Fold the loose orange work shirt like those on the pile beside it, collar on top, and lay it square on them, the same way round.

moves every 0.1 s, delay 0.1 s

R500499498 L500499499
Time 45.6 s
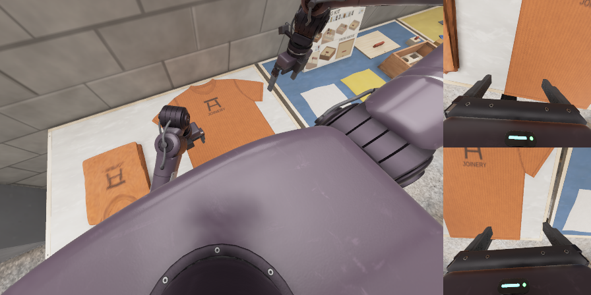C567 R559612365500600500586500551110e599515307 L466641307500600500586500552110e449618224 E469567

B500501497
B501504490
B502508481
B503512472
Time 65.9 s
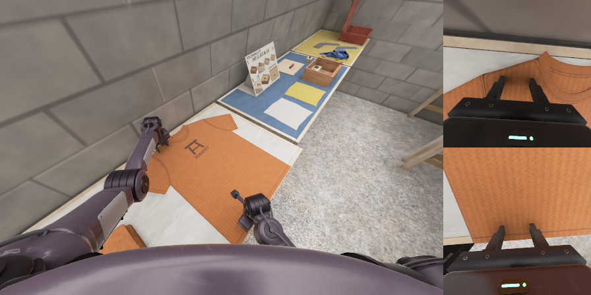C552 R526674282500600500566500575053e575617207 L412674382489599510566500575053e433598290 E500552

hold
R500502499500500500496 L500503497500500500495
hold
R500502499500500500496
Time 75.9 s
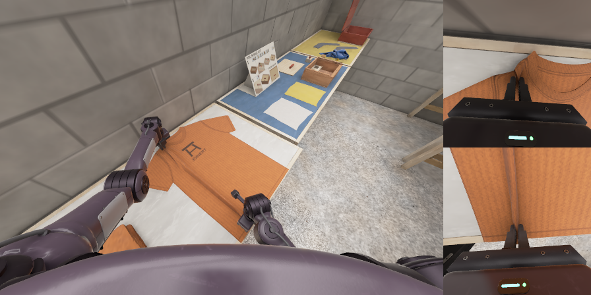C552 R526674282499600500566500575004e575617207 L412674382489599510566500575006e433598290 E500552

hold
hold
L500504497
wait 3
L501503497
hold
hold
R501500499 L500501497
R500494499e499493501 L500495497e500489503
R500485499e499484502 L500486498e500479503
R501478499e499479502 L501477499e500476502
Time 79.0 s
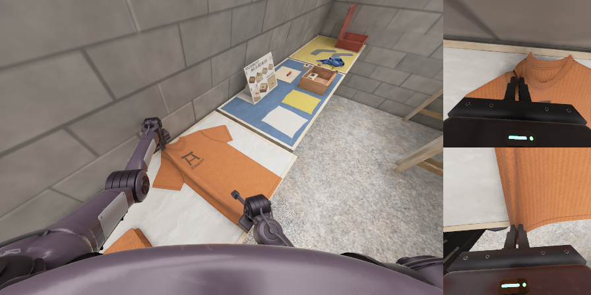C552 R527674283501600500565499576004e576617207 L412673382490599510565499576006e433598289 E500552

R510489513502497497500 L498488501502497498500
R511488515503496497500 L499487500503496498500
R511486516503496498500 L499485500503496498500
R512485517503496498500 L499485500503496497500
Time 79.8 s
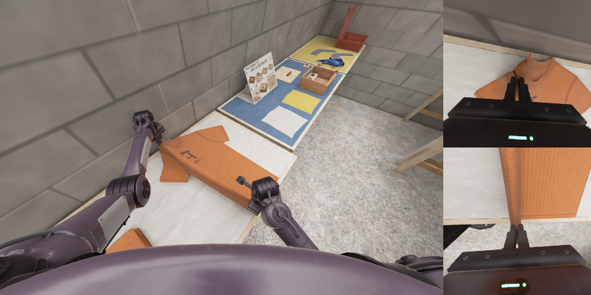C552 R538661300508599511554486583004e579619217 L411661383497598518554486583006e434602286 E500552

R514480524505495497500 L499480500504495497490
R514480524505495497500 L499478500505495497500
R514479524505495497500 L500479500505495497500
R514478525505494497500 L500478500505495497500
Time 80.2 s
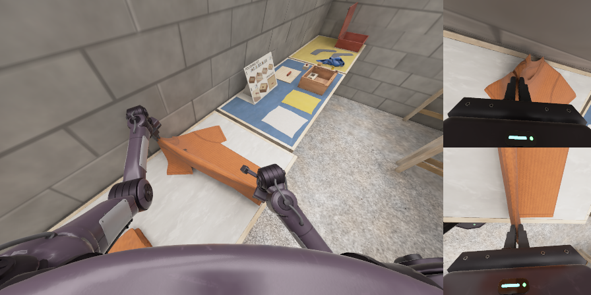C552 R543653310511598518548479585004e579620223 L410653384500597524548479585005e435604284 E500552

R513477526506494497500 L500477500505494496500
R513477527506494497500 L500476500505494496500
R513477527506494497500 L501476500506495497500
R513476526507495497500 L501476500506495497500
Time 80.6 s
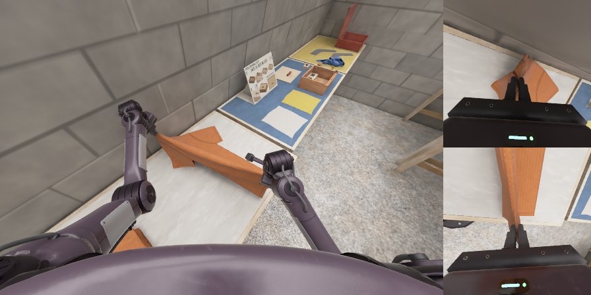C552 R549642324513595528538469587004e577621230 L411642384504594533538468587005e437606282 E500552

R513475526507495497500 L501475500506494497500
R513474527507494497500 L502473500506494497500
R512475527507494497500 L502474499506495497500
R511474527507495498500 L502474499507495497500
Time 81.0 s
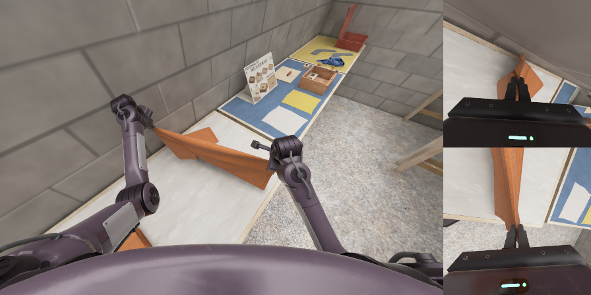C552 R554632335514592538530460587004e575622237 L411632385505591541530460586005e440607281 E500552

R510474526508495498500 L502474499507495497500
R511474525508495498500 L502474499507495497500
R511473524507495498500 L503473499507495497500
R509472524508495498500 L503473499507495498500
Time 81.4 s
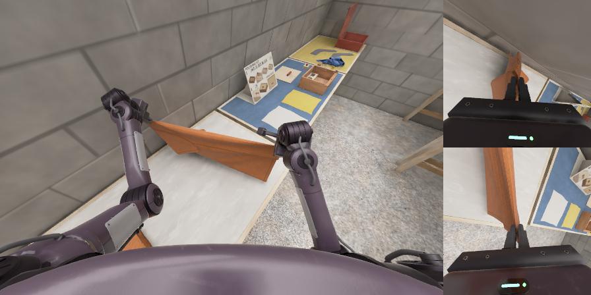C552 R559621346513587548522450584004e570622246 L412620385506586551522449583005e443607281 E500552

R508473524508495498500 L503473499507496498500
R508473523508495498500 L503473498507496498500
R508473522508495498500 L503473499507496498500
R508474521508496498500 L503474499507496498500
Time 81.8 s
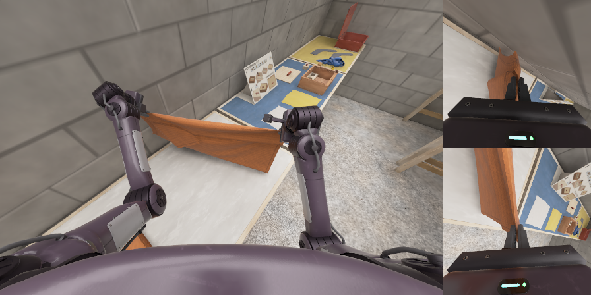C552 R563608359511579560513439578004e566620254 L414607385505579561514439578005e445607280 E500552

R507474520507496499500 L503473499507496498500
R507473519507496499500 L504473498507497498500
R505474517508497499500 L504474498507497499500
R505474516508497499500 L503474499507497499500
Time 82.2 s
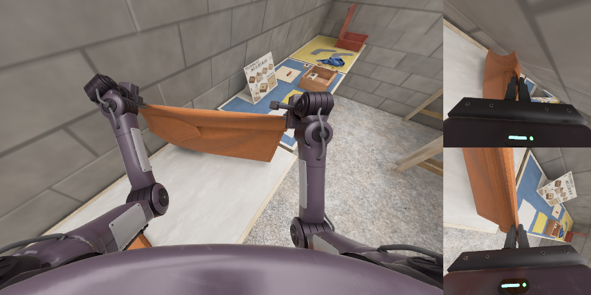C552 R566596368508572569508431572004e561618262 L415596384503572569509431572005e446607281 E500552

R505475515507497499500 L502475498507497499500
R504475514507497499500 L503475498507497499500
R504476513507497499500 L503476499507498499500
R504476512507497499500 L502476499507498499500
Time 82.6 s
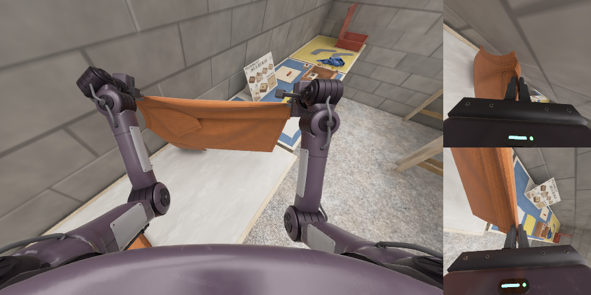C552 R567586374505565576504424565004e557615269 L416585384502565576505424565005e448606282 E500552

R503476511507498499500 L502477499507498499500
R503477510507498500500 L503476498507498499500
R503478508507498500500 L503478498506498499500
R503479507506498500500 L502479498506499500500
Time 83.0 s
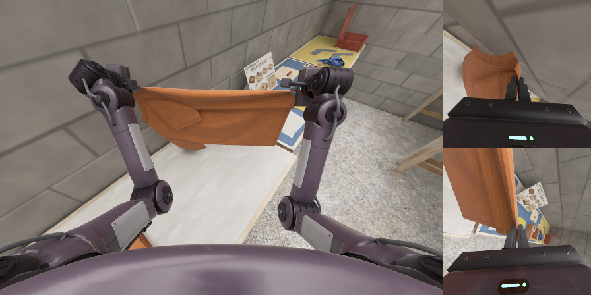C552 R569576379503557582501418557004e553612274 L417576384501557582502418557005e449605283 E500552

R502480506506499500500 L501480499506499500500
R502480506506499500500 L501480499505499499500
R501481505506499500500 L501481498505499499500
R501482503505499500500 L501482498505500500500
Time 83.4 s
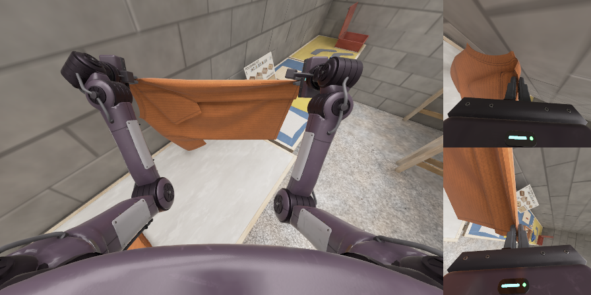C552 R569569382501551586501414551004e550608278 L418568384500552586501414552005e451603284 E500552

R502484502505500499500 L501484498505500500500
R501484501505500500500 L501484498505499500500
R501485501504499500500 L501485499504499500500
R500487500504499500500 L500487499504500500500
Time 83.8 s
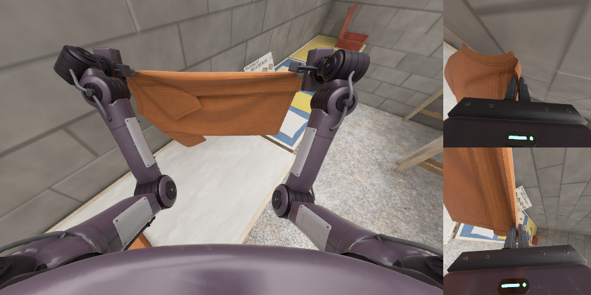C552 R570562383501546589500411546004e548606280 L418562384500546589500411546005e452602285 E500552

R500489500504500500500 L500489499503500500500
R501489499 L500490498503500500500
L500493498
R500498498501500500500
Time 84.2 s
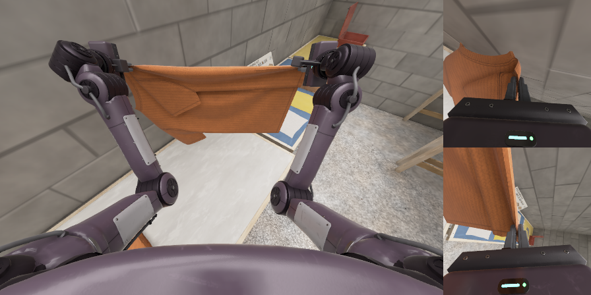C552 R570559384501543590500410543004e548605281 L418558384500543590500410543005e454600286 E500552

R500499499
L499499498
hold
hold
R500499497
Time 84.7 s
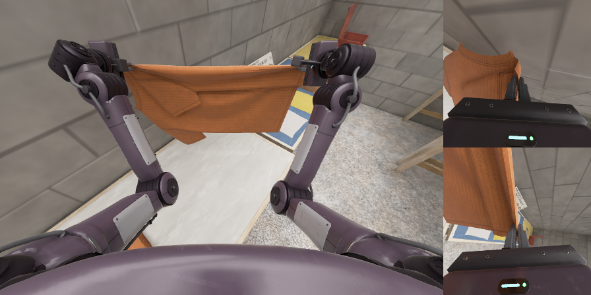C552 R570559384501542591500409542004e548605281 L418558384500543590500410543005e454601286 E500552

L499499498
hold
hold
hold
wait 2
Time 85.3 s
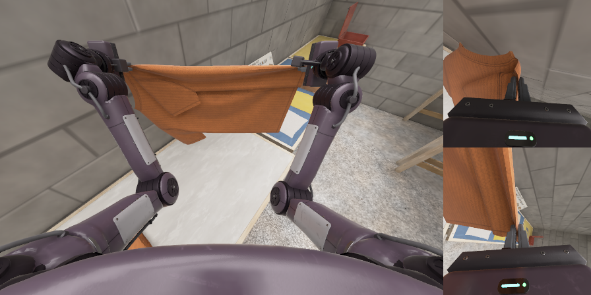C552 R570559384501543591500409543004e548605281 L418558384500543590500410543005e454600286 E500552

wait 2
B500499501
B500494507
B499486516
B499478525
B499471533
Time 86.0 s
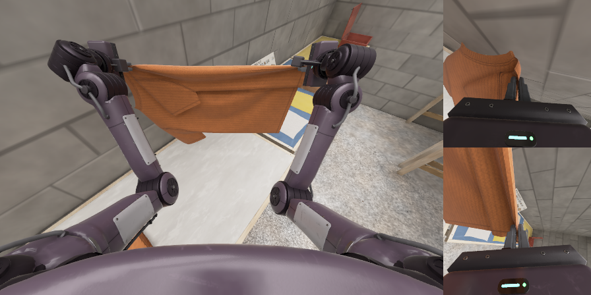C552 R570558384501543590500410543004e550605281 L418559384500543590500410543005e456600285 E500552

B500464540
B500457548
B500452555
B500448560
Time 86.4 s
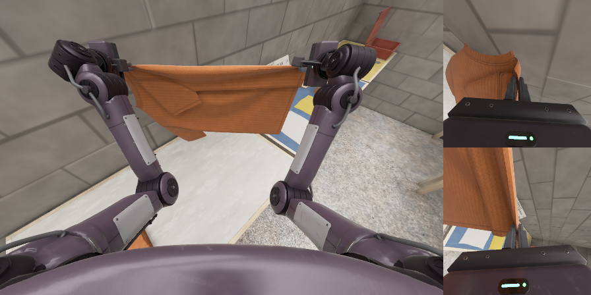C552 R570558384501542591500409542004e550605282 L418558384500543590500410543005e456600285 E500552

B500443565
B501440568
B501438570
B501437571
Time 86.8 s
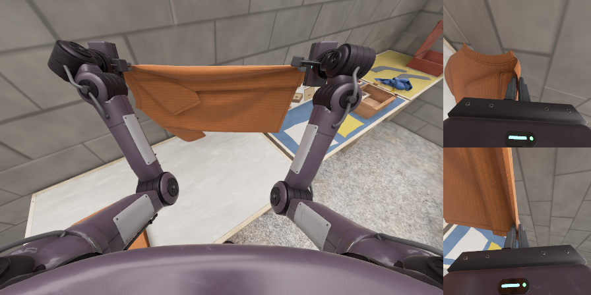C552 R570558384501542591500409542004e548606282 L418558384500542591501409542005e455600287 E500552

B501438571
B501439570
B501441568
B500444564
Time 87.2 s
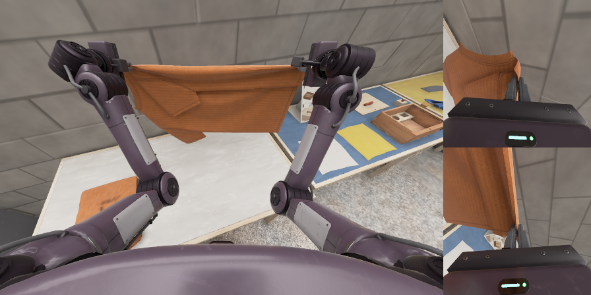C552 R570559384501542591500409542004e548605282 L418558385500542591501409542005e454600287 E500552

B500448559
L499499498 B500453554
B500459547
L498500499500500499500 B500466540
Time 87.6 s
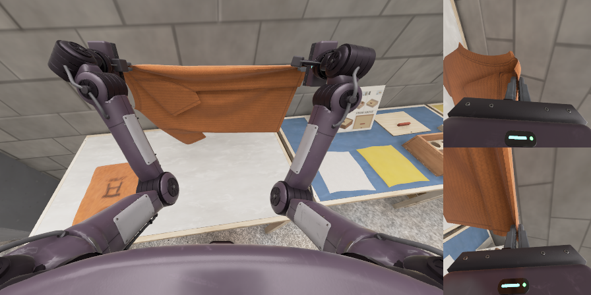C552 R570559384501542591500409542004e548606282 L418558384500542591501409542005e454600286 E500552

B499472532
B499480523
B500488514
B500495506
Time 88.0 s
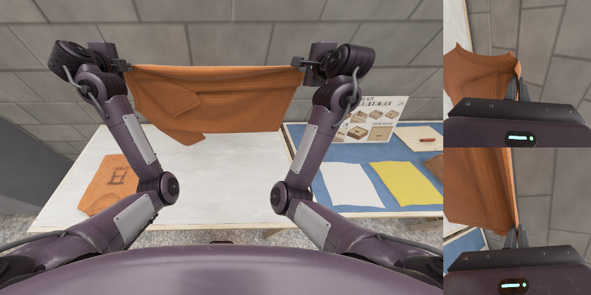C552 R569559384501542591500409542004e547606281 L418558384500542591500409542005e454600286 E500552

hold
hold
hold
L500498498
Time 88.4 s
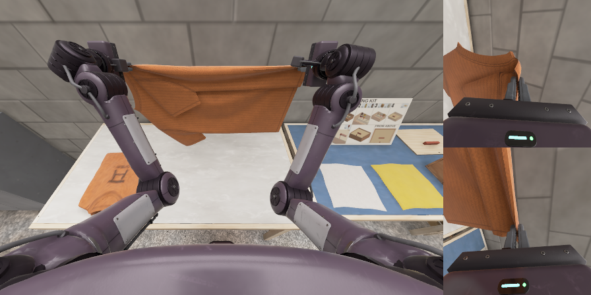C552 R570559384501542591500409542004e548606281 L418558384501543590500410543005e455600286 E500552

hold
hold
hold
hold
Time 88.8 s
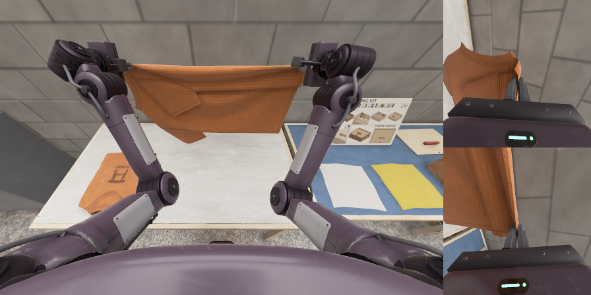C552 R570559384501542591500409542004e548606281 L418558384501543590500410543005e454600287 E500552

hold
L500499498
hold
hold
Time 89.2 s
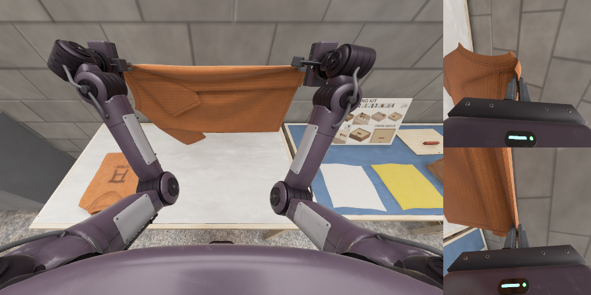C552 R570559384501542591500409542004e548606281 L418558384501543590500410543005e454600286 E500552

hold
hold
hold
hold
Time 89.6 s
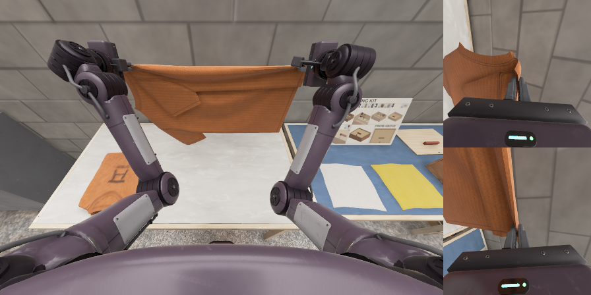C552 R570559384501542591500409542004e548606281 L418558384501543590500410543005e454600286 E500552

hold
R501498506502501500500 L499499510502500500500
R502498515503501500500 L498500521504501500500
R502499520504500500500 L500501524504500500500
R502500521504500500500 L501500522504499500500
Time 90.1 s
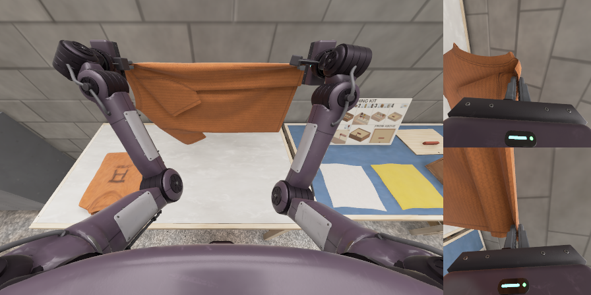C552 R570558390501539592500408539004e549604283 L418559392501539592500408539005e460596289 E500552

R500498521504500500500 L500499520504500500500
R500498520504500500500 L499498520504500500500
R500498519504500499500 L499499520504499500500e500492506
R500499520504501499500 L500499520504499500500e495495505
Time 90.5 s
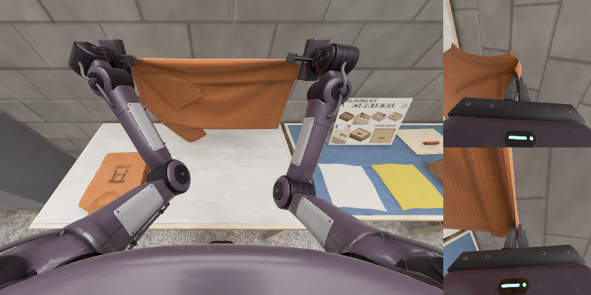C552 R570559398501535594501406535004e551602285 L418558401501535594501406535005e463591291 E500552

R500500520504501500500 L500499520504500500500e493495505
R500499520504500500500 L500499520504500499500e491495506
R500499520504500500500 L499501519504500500500e490495507
R500500519504500500500 L499500519503500500500e492493507
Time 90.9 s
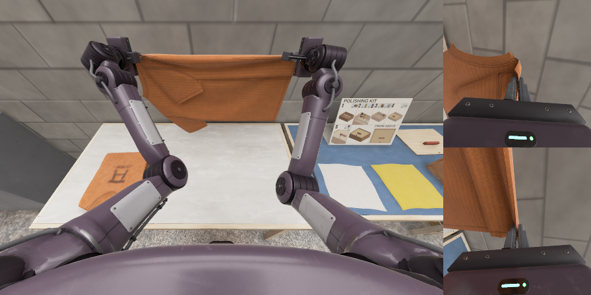C552 R571559410502529596501404529004e552599288 L418559412501529596501404529005e460589293 E500552

R500500519504500499500 L499499519503500500500
R501500520503500499500 L500500519504500500500
R501500521503500500500e500486511 L501501521504500500500
R500501522504500500500 L500502522503499500500
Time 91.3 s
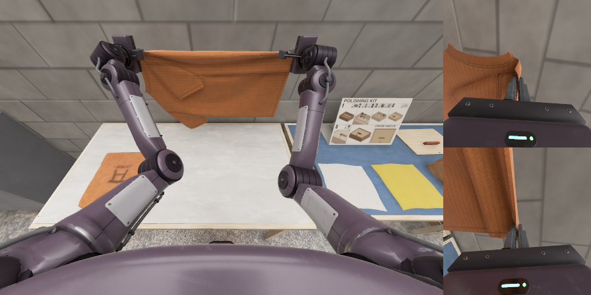C552 R571559418502526597500403526004e553594291 L418559420502525597500403525005e458585296 E500552

R499502522504500500500 L499502522504499500500
R500502521504500500500 L499503521504500500500
R500503520503500500500 L500503520503500500500
R500504518503500500500 L500503518503500500500
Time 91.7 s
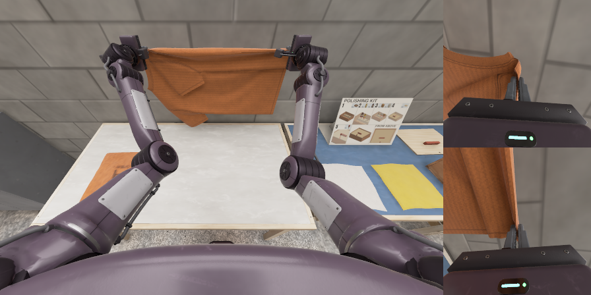C552 R571561429501521598500402521004e555589295 L419561431502521598500402521005e454580300 E500552

R501504514 L500504514503500500500
R501504511502500500500 L499505510
R500504506 L499504505
R500506500 L500506500
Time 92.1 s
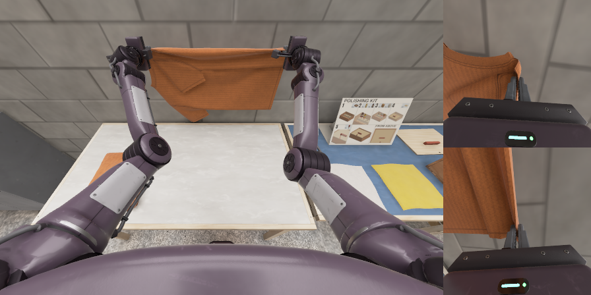C552 R571564436501518598500402518004e556585297 L419564438502518598500402518005e450577301 E500552

R500508494 L500508495
R500510490 L500510491
R500511487500500500500 L500511487
R500513485499500500500 L500512484499500500500
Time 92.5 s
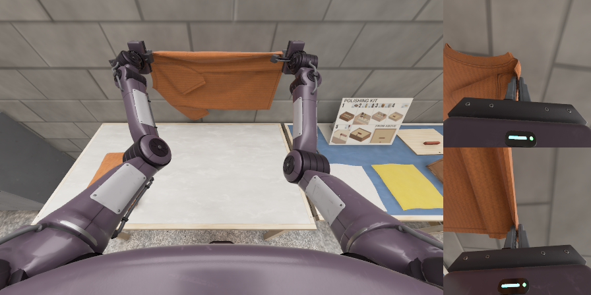C552 R571568434501518598500402518004e556590294 L418568436501518598501402518005e452581299 E500552

R500514483498500500500e495511492 L500514483498500500500
R500515482 L500515482498500500500
R500515482498501500500 L500516482498499499500
R500517482 L500516481498499500500
